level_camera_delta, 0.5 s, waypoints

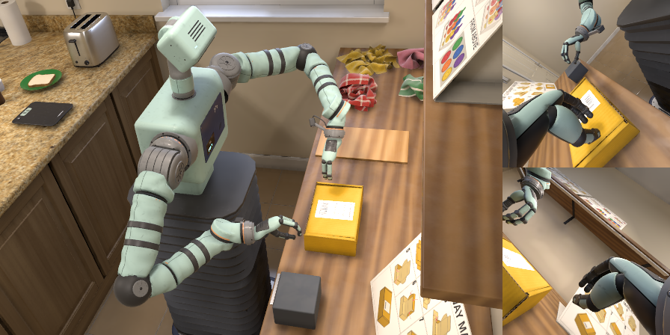R 8 1025 933, 79 62 0, 62 -79 0, 14, tips 13 26 105, 17 52 105, 3 53 105. L 131 1033 1189, 0 100 -1, 26 0 97, 20, tips 13 -23 104, 18 -56 105, 3 -56 105. Base. Camera 1162, -7 64 77, 99 11 0

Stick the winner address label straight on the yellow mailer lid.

R500500499500500500501t500500500i499499500 L519490559501500500501t501500500i500501500m500500501 B500501500
